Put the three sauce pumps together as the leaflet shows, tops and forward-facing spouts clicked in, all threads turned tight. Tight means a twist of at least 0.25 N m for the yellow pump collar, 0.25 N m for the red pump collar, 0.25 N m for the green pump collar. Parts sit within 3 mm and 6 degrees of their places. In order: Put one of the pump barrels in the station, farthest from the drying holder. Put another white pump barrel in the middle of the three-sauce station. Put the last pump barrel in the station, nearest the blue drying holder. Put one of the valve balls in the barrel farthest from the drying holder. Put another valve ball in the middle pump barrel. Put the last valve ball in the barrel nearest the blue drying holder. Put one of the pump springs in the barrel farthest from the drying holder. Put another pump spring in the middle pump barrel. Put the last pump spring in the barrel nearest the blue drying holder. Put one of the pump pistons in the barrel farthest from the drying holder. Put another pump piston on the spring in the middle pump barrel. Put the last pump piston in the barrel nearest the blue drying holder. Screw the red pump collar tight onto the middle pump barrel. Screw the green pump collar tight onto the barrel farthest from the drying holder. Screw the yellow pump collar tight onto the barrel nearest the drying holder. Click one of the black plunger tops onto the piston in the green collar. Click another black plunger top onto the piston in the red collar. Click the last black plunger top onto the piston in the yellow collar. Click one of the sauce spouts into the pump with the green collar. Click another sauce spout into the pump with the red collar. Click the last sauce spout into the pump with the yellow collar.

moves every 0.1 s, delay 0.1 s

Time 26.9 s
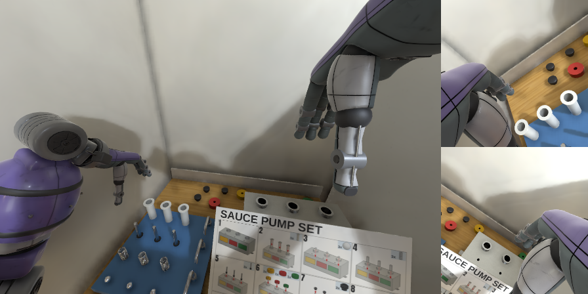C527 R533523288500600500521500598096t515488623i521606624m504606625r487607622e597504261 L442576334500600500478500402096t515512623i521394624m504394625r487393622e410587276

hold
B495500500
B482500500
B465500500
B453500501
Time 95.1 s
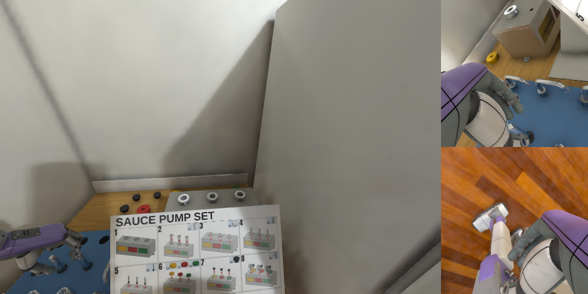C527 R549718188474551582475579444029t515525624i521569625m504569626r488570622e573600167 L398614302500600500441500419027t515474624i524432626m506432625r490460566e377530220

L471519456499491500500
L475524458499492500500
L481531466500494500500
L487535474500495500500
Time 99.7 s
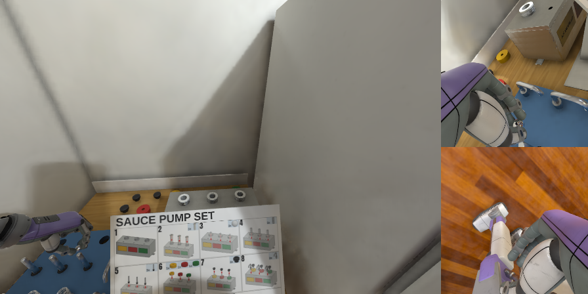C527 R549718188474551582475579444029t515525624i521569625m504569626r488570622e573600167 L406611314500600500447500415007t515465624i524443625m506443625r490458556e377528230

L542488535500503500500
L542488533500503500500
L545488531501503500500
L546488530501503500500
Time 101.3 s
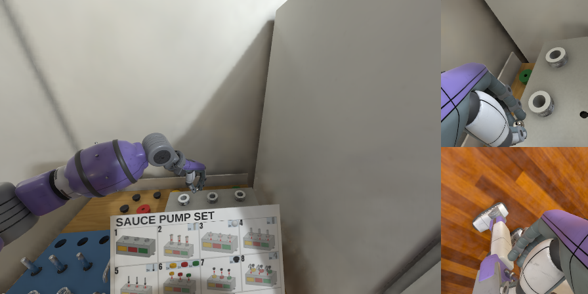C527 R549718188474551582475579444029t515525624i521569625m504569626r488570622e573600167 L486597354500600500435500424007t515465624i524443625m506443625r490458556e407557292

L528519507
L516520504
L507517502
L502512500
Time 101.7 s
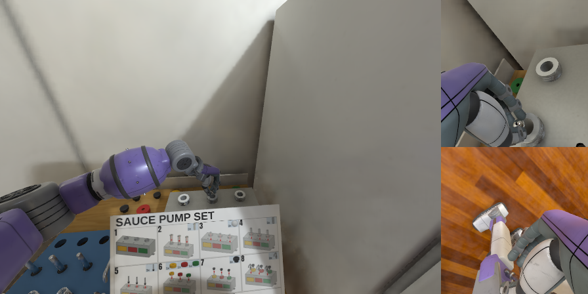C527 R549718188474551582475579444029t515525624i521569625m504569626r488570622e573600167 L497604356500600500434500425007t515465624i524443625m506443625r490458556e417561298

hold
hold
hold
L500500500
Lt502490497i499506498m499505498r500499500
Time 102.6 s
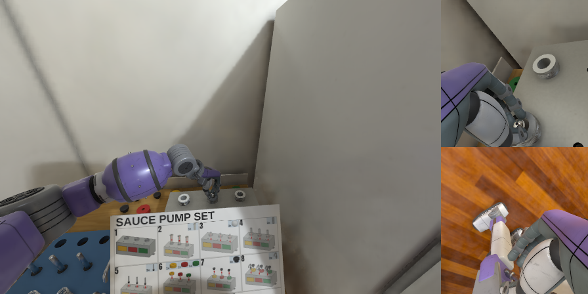C527 R549718188474551582475579444029t515525624i521569625m504569626r488570622e573600167 L497606356500600500434500424010t516467624i524442626m506442625r490458556e418563298

L500493500t500502500i500498500m500497500
L498489500t500506500i500493500m500494500r500500501
L488485498500499500500t499507500i500491500m500492500r500501505e490489497
L476484495500496500500r500502506
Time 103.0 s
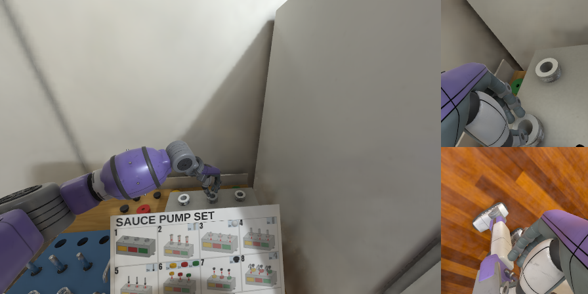C527 R549718188474551582475579444029t515525624i521569625m504569626r488570622e573600167 L496603356500600501434500424018t516470624i524437626m507437625r490458557e418561298

L461487490500493500500r500502506
L452495487499491500500i500499500m500498501r500500505
L447500486499491500500
L445504486499490500500
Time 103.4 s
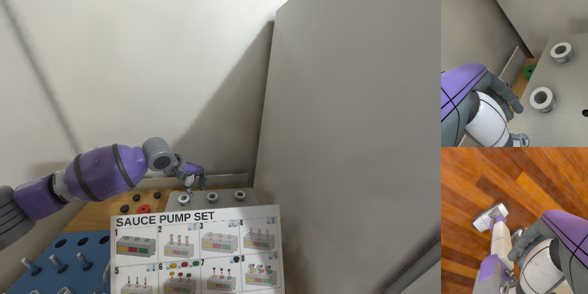C527 R549719188474550582475579444029t515525624i521569625m504569626r488570622e573601168 L479599353500600500443500418028t515475624i524431626m507432625r490460564e406558291

L447506485500490500500r500500501
L447507484500490500500
L446507482500489500500
L447507481499489500500
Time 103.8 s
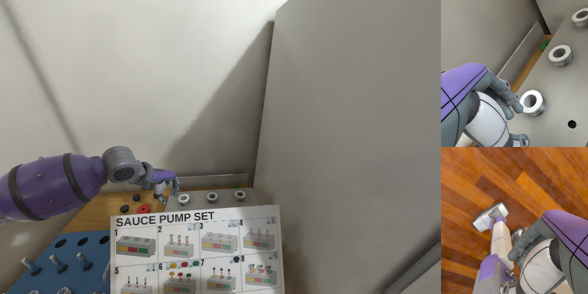C527 R549719188474550582475579444029t515525624i521569625m504569626r488570622e573601167 L457601347500600501455500411028t515475624i524431626m507431626r490460566e391554276

L448507480499489500500
L448508479500488500500
L450508479500488500500
L450508478500488500500
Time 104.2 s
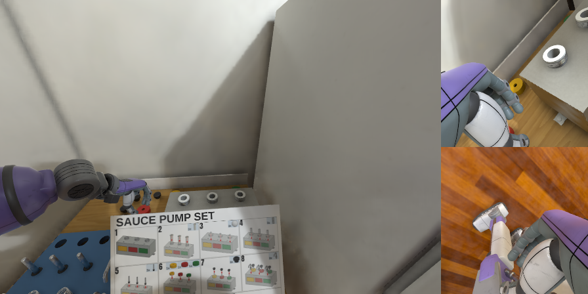C527 R549719188474550582475579444029t515525624i521569625m504569626r488570622e573601168 L435604339500600501471501404028t515475624i524431626m507431626r490460566e381545260

L449508475499488500500
L450508473499487500500e495477465
L452508472500487500500e497480464
L453509471500487500500
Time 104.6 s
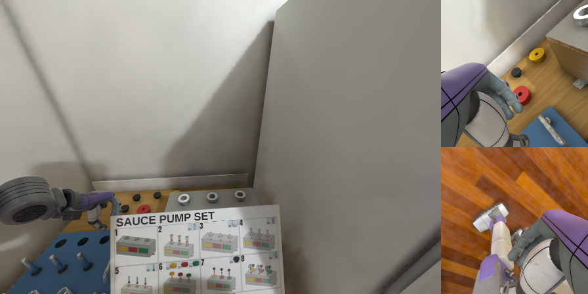C527 R549719188474551582475579444029t515525624i521569625m504569626r488570622e573601168 L414608329500600500489500401028t515475624i524431626m507431626r490460566e377534244

L453510468499486501500
L455509468500486500500
L457509466500486500500
L458509464500485500500
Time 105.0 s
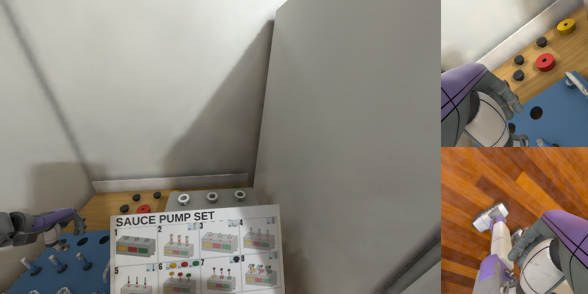C527 R549718188474551582475579444029t515525624i521569625m504569626r488570622e573600167 L394611316500600500508500400028t515475624i524431626m507431626r490460566e377525231

L461509462500485500500
L462510459500484500500
L465511458499484500500
L467513456499484501500e507506466
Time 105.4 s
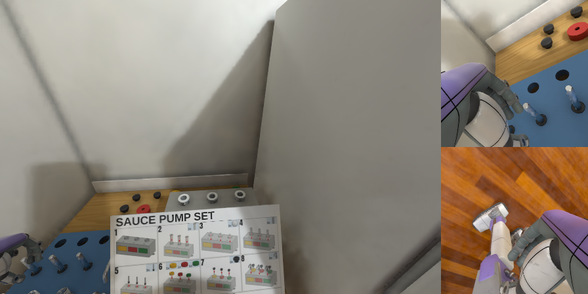C527 R549718188474551582475579444029t515525624i521569625m504569626r488570622e573600167 L378615300501600501531500405028t515475624i524431626m507431626r490460566e379521219

L472517456500485501500e507513465
L476523457500486500500e507518468
L482529464500488500500e506524475
L487533473499491500500e504529482
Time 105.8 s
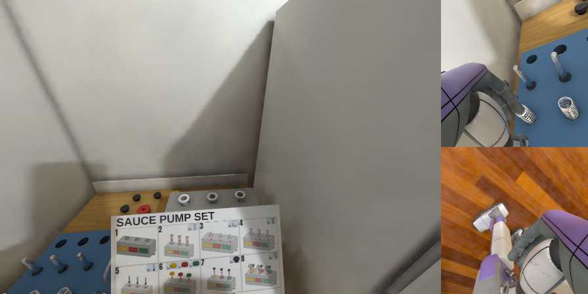C527 R549719188474550582475579444029t515525624i521569625m504569626r488570622e573601168 L366624282500600500550500413028t515475624i524431626m507431626r490460566e382526205

L494532485499495500500e501529491
L498528494e499525498
L500520499e499518500
L500512500e499511501
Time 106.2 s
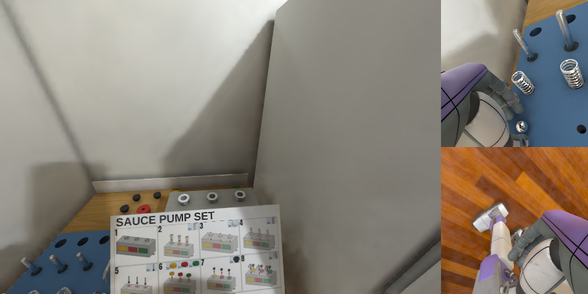C527 R549719188474551582475579444029t515525624i521569625m504569626r488570622e573600167 L364636277500600500555500417028t515475624i524431626m507431626r490460566e383537200

L500505500e500506500
Le500502500
hold
L500502500500500500500
hold
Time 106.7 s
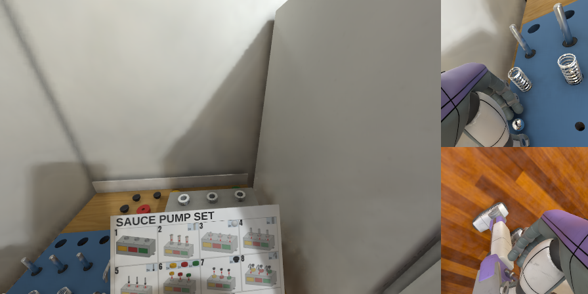C527 R548719188474550582475579444029t515525624i521569625m504569626r488570622e573601168 L363638277500600500555500417028t515475624i524432625m506432625r490460566e383541200

hold
Lt500499501i500503500m500503500
Lt500496501i500505500m500505500
Lm500505500
Lt501494500i500505500m500505500
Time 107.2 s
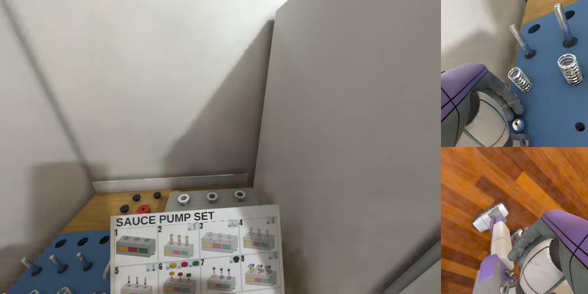C527 R548719188474551582475579444029t515525624i521569625m504569626r488570622e573601168 L363638277500600500555500417025t515474625i524434625m506434625r490460566e383541200

Lt501493500i500505500m500505500
Lt501493499i500505500m500505500
Lt500492499i500505500m500505500
Lt500491499i500504500
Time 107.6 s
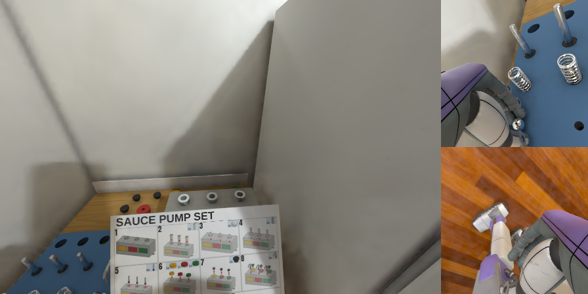C527 R548719188474550582475579444029t515525624i521569625m504569626r488570622e573601168 L363638277500600500555500417017t515472625i524440626m506440626r490460566e382540200

hold
Lt501494498m500502499
Lt502489496i499504498m499504498r500500498
Lt502483494i498507497m499507496r500500497
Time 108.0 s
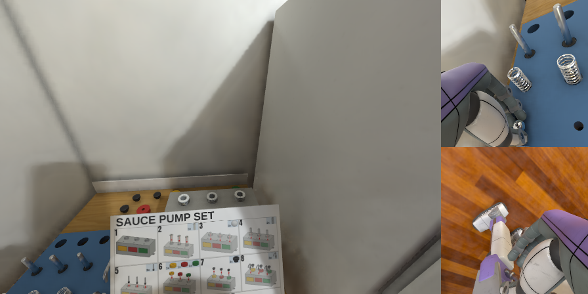C527 R548719188474550582475579444029t515525624i521569625m504569626r488570622e573601168 L364638277500600500555500417011t514469625i524443626m507443626r490460566e382540200

Lt502483495i498508497
Lm500506497r500500497
Lr500500497
hold
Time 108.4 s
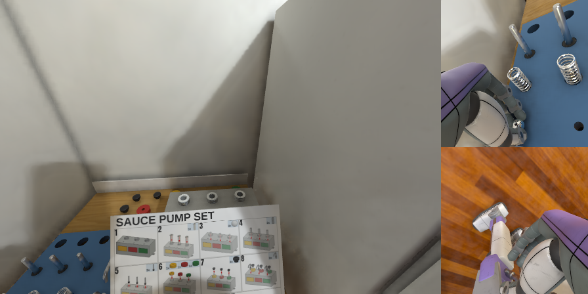C527 R548719188474550582475579444029t515525624i521569625m504569626r488570622e573601168 L364638277500600500555500417007t515467624i524444625m506445624r490460563e382540200

Lr500500497
hold
hold
Lr500499498
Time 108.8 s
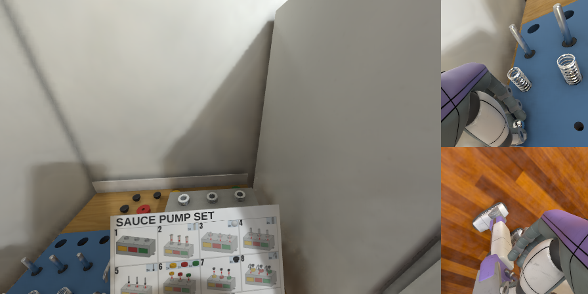C527 R548719188474550582475579444029t515525624i521569625m504569626r488570622e573601168 L364638277500600500555500417007t515467624i524444625m506445624r490459559e383540200

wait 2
L499497500r500499499
L499490500
L501478505500501500500
L504469511500502500500
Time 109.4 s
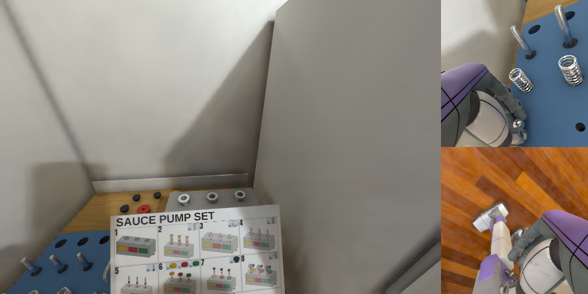C527 R549719188474551582475579444029t515525624i521569625m504569626r488570622e573601167 L364636277500600500555500417007t515466624i524443625m506445625r490458556e383539200

L509465524500505500500
L513467535500507500500
L518474543500509500500
L523480547500509500500
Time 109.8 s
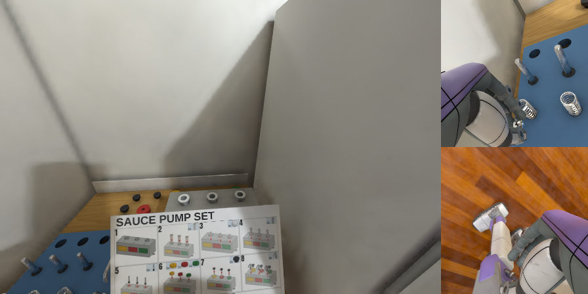C527 R549719188474550582475579444029t515525624i521569625m504569626r488570622e573601168 L367623285500600500550500413007t515466624i524443626m506445625r490458556e382528205

L526485546500510500500
L529487545500510500500t501485495i498509496r499499499
L532489543500510500500
L535490542501510500500
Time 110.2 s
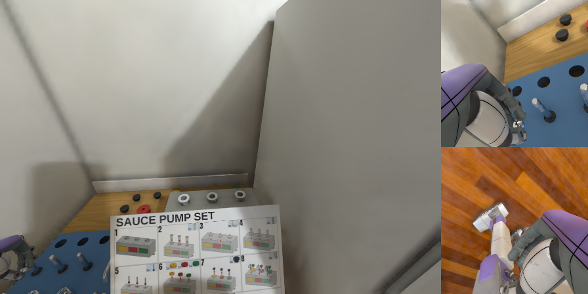C527 R549719188474551582475579444029t515525624i521569625m504569626r488570622e573601168 L378616304500600500537500407007t515466624i524444625m506445625r490457556e378526219

L537490540501510500500
L539489539501510500500
L540490535500509500500
L543490534500510500500
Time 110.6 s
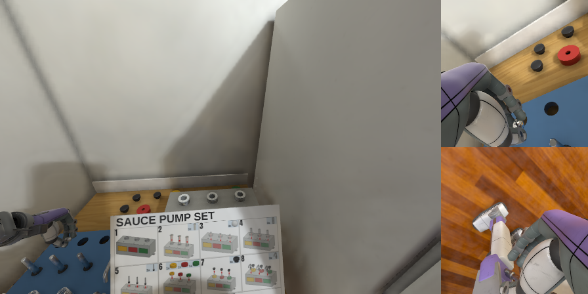C527 R549719188474551582475579444029t515525624i521569625m504569626r488570622e573601168 L393611321500600500524500403007t514466624i524444625m506445625r489457555e376531232

L545491532500510500500
L545491530500509500500
L547491528500508500500
L549490527501508500500
